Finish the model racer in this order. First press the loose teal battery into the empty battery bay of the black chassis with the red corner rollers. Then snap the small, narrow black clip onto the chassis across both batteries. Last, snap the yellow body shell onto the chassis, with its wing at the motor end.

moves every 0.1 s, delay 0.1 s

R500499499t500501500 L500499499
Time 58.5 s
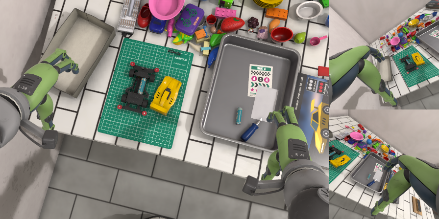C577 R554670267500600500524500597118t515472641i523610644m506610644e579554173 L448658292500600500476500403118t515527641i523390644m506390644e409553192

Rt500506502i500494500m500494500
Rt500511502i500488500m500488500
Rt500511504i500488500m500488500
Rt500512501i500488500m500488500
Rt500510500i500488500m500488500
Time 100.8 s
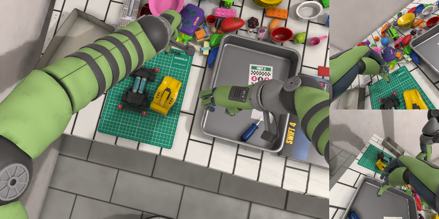C577 R537702297500600500406500534036t515516647i523566644m506567644e574588218 L504706343498600493470493405013t515472646i523444644m506444644e447601256

L509536508
L504533503
L501527500
L500520499
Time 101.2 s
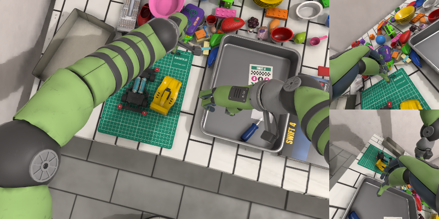C577 R537702297500600500406500534036t515516647i523566644m506567644e574588218 L508719347498600493469492405013t515472646i523444644m506444644e451612260

L500511499
hold
hold
hold
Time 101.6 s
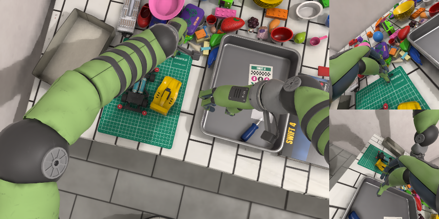C577 R537702297500600500406500534036t515516647i523566644m506567644e574588218 L508724347498600493469493405013t515472646i523444644m506444644e452615261

hold
hold
L500499500
hold
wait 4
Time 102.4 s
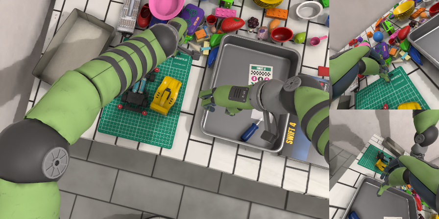C577 R537702297500600500406500534036t515516647i523566644m506567644e574588218 L508724347498600493469493405013t515472646i523444644m506444644e453615261

L500498498
R499499500
hold
hold
hold
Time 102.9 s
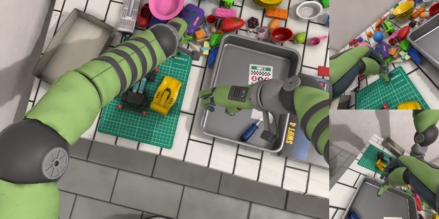C577 R537702297500600500406500534036t515516647i523566644m506567644e574588218 L508724347498600493469493405013t515472646i523444644m506444644e453615261

hold
L500501499
L499504499
L499506499500499500500
L499507499
L500506499
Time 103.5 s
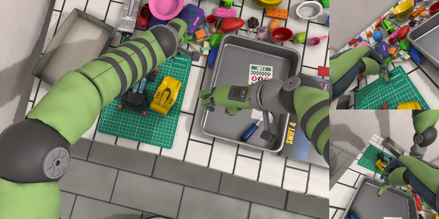C577 R537702297500600500406500534036t515516647i523566644m506567644e574588218 L508725347498600493469493405013t515472646i523444644m506444644e453616261

L500506499500499500500
hold
hold
Lt499502500
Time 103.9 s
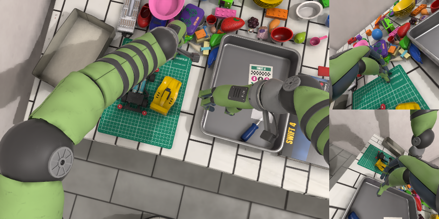C577 R537702297500600500406500534036t515516647i523566644m506567644e574588218 L508727347498600493471493405013t515472646i523445643m506444644e454617261

Lt500497500i500502501m500503500
Lt500495500i500504501m500505500
Li500505500m500505500
Lt500496500i500506500m500506500
Lt500501500i500506500m500506500
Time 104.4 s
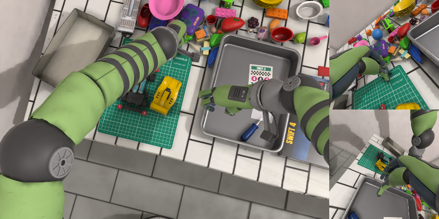C577 R537702297500600500406500534036t515516647i523566644m506567644e574588218 L508727347498600493471493405006t515469646i523448644m506448644e454617261

Lt500498500i500501499m500501499
Lt500497500
Lt500495500
Lt500496500
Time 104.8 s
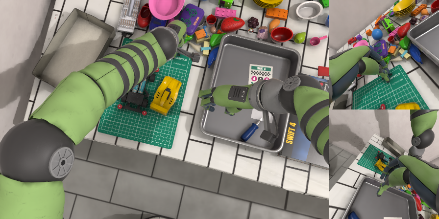C577 R537702297500600500406500534036t515516647i523566644m506567644e574588218 L508727347498600493471493405005t515471646i523451643m506450644e454617261

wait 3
L499497499
L499495499
L500492499
L500489500t501497500
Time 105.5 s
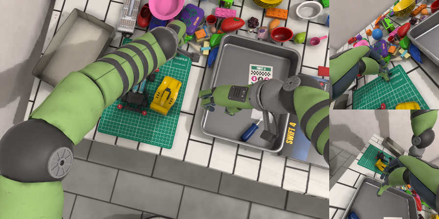C577 R537702297500600500406500534036t515516647i523566644m506567644e574588218 L507727347498600493471493405004t515469646i523450643m507449643e454616261

L500483500t500498500i500501500
L498477498
L491472490502500500500i500502500m500501500
L484472480503499499500
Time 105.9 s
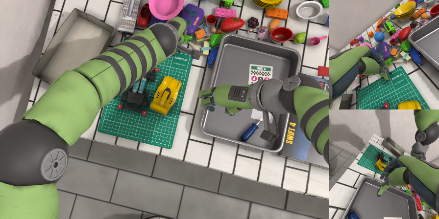C577 R537702297500600500406500534036t515516647i523566644m506567644e574588218 L507721347498600493471493405003t515468646i523450643m507449644e453614260

L476479472504499499500m500502500e495454481
L472489468504499499500t500498500
L471497468503499499500m499502499
L476501472502499499500
